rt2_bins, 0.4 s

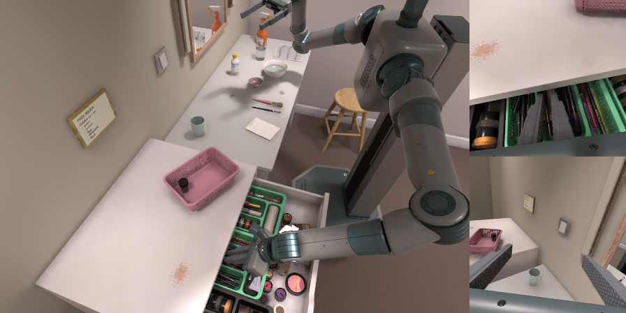R 590 -195 465, 72 64 -28, 67 -75 0, 128. L 558 678 64, 66 -10 -75, -22 -97 -7, 12. Camera 493 1017 949, 9 -66 -75, -99 -14 0

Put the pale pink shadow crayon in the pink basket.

0 128 128 128 128 128 128 0 139 126 112 131 126 128 231
